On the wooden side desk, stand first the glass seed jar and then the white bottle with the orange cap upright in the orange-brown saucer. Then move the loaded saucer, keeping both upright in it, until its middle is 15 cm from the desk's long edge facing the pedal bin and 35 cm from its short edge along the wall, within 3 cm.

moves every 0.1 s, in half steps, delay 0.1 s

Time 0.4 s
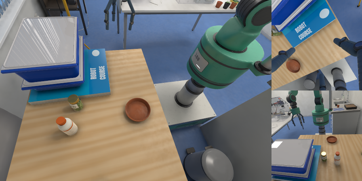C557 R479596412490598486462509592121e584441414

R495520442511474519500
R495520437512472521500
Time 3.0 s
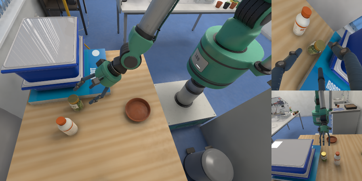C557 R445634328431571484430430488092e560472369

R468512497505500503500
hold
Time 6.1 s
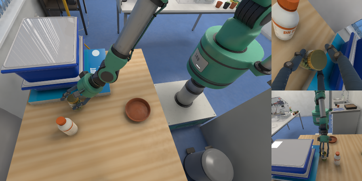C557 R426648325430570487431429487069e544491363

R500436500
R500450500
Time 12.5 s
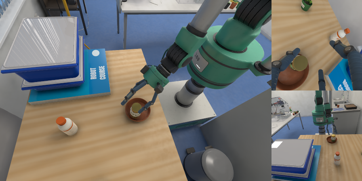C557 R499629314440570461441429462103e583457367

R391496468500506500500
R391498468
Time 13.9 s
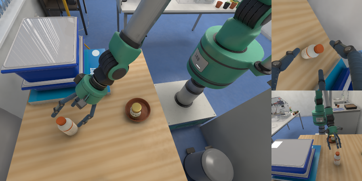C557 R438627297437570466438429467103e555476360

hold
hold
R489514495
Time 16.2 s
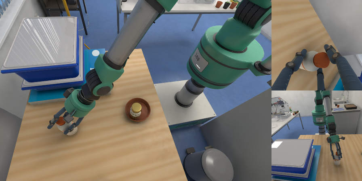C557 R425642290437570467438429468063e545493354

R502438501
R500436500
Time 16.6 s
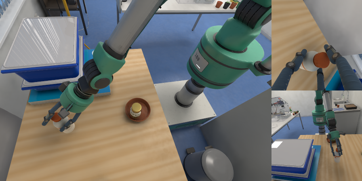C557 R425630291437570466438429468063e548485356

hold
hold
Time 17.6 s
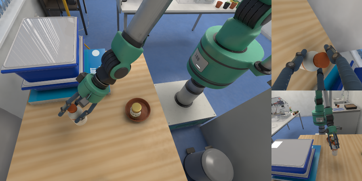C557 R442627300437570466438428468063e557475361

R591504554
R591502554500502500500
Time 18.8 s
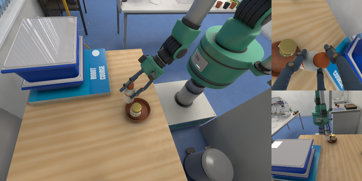C557 R500630333436570468438428468063e583457375

R578502487500490500500
R554502471501490498500
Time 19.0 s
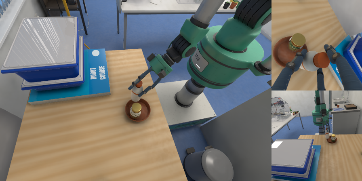C557 R510630335436569467439428467063e587455376

R529502468499492497500
R509500478498494499500
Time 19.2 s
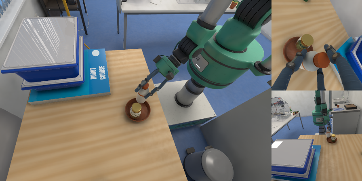C557 R516630333437570465440428465063e589455375

hold
hold
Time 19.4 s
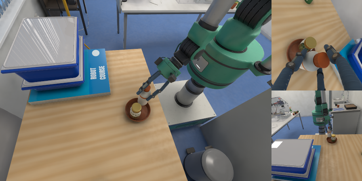C557 R518630330439570463440428464063e590455374

hold
hold
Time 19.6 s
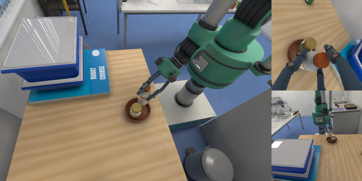C557 R518630330439570463441428464063e590455374

R496514496
R493530492
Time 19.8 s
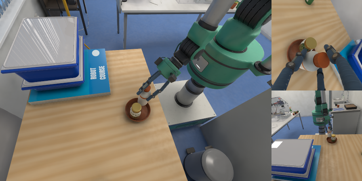C557 R518630330439570463441428464063e590455374

R491536491
R495532493
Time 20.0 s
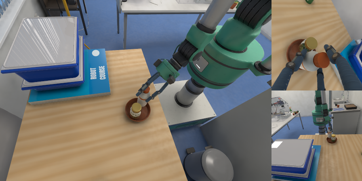C557 R517633329439570463440428464063e587458372

R496530494501498498500
R496526494
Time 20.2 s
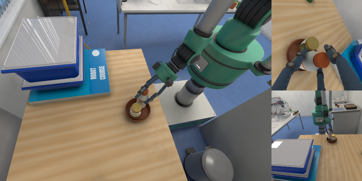C557 R516637328439570463441428464063e584461370

R497516496
R501512498
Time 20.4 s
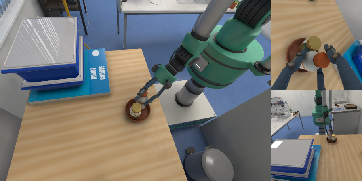C557 R515640327440570463440429463063e582463369

R502506501
R500502500500500500520
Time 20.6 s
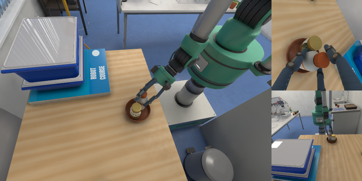C557 R515641327440570462440429463063e581464368

hold
hold
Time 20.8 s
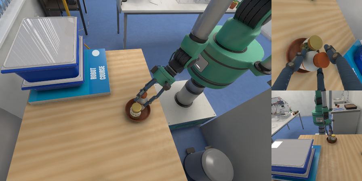C557 R515642327440570462440429463063e581464368

hold
hold
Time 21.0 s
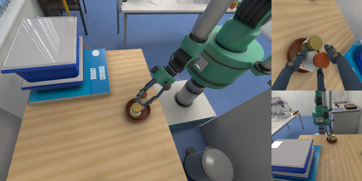C557 R515642327440570462440429463071e581464368

hold
hold
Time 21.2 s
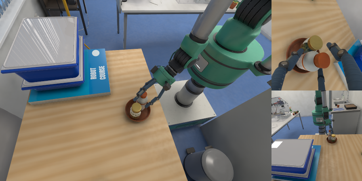C557 R515642327440570462440429463083e581464368

hold
hold
R512484508
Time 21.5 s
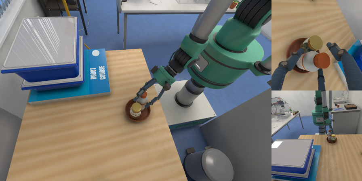C557 R515642327440570462440429463083e581464368

R527466518
R542448528
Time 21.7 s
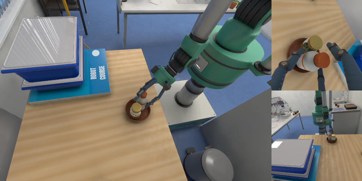C557 R516641328440570463440429463083e582463369

R550440529498502499460
R557446524494506495460
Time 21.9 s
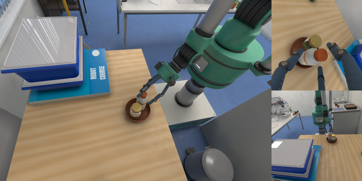C557 R521636330440570462440429463083e587458372

R561464517490510488460
R551496501486516484500
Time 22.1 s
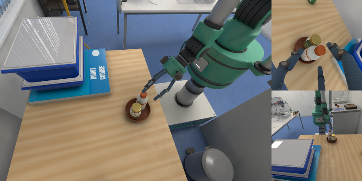C557 R527629333440570462439429466083e594452376

R540522486483520480500
R533536478481520480460
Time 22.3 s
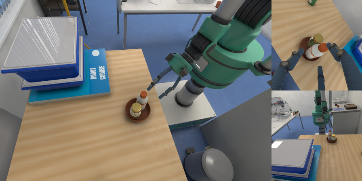C557 R532628334441572462433431473074e598450377

R529538477482520478474
R531540477482522478500
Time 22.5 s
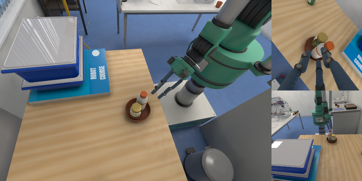C557 R536632331444573462426435483034e597452374

R529540477482522478500
R527540478482522478500
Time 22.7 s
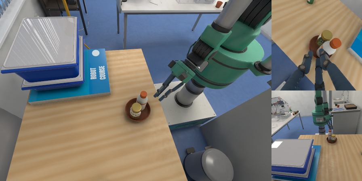C557 R539636329447575461420440494024e595455370

R522540478484524479500
R510544476485524481500
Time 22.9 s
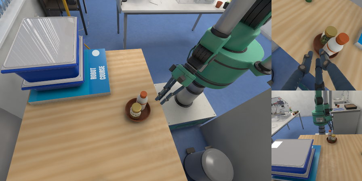C557 R542640327450577460416447504024e594457367

R498548477485524481500
R480548481486524484500
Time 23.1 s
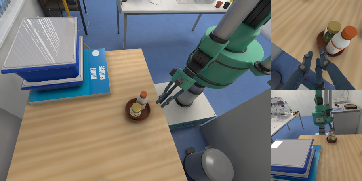C557 R544645324451578461413453515024e592461363

R469544482487524487500
R470534488488518492500
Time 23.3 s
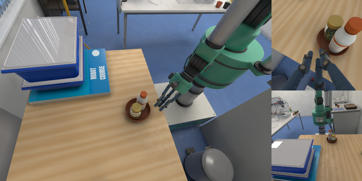C557 R542651322453579461412460526024e588465360

R479524494494512495500
R488512496496506498500
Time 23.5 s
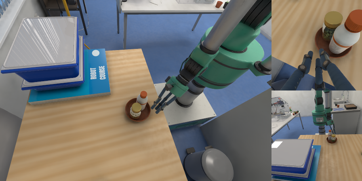C557 R538655320453579461413464534024e584469358

Re484502483
hold
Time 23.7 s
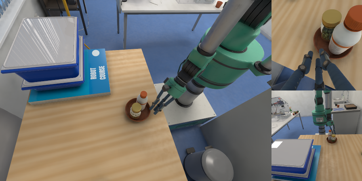C557 R537656320452579461413466537024e583471357

Re492496489
hold
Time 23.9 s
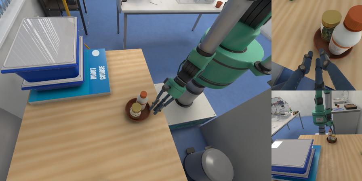C557 R537656320452579461414466537024e582471356

hold
R494510495
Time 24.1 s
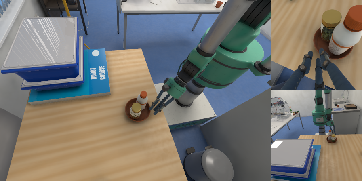C557 R537656320452579461414466537024e581471356

R488518492
R487522489
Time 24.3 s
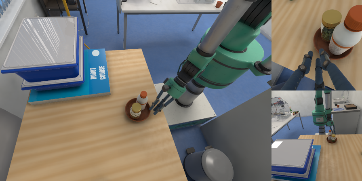C557 R536657319452578461414466537024e581472356

R489518490
R489514490
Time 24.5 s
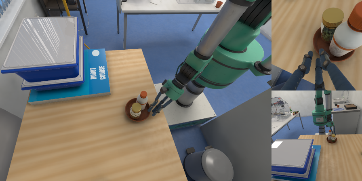C557 R535659318452579461414466537024e579474354

R492512494
R495506497
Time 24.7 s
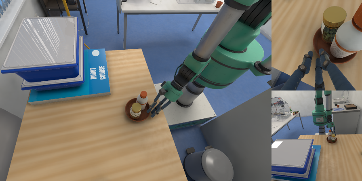C557 R534661317452579461414466537024e578476353

R498502499
hold
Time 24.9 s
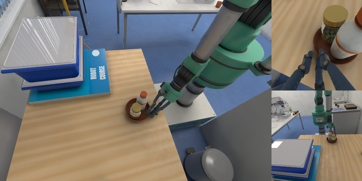C557 R533662317452579461414466537024e577477353

R502500501500500500489
R500500500
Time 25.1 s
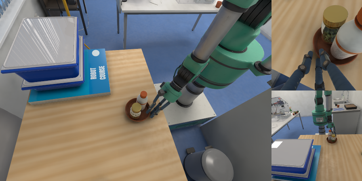C557 R533662317452579461414466537024e577477353

hold
hold
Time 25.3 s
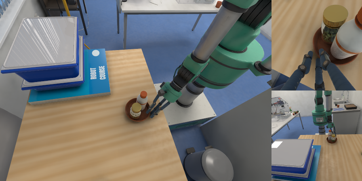C557 R533662317452579461414466537024e577477353

hold
hold
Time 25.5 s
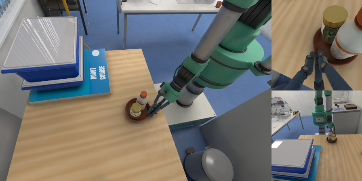C557 R533662317452578461414465537013e577477353

R500500500501500498493
hold
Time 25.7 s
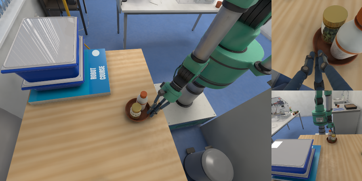C557 R533662317452578461414465537011e577477353

R501502498
hold
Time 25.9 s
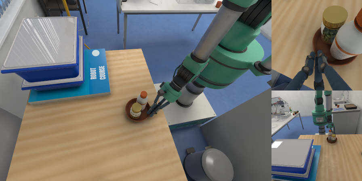C557 R533662317453579461413466537010e577476353

hold
R503502490
R507502481500498500500
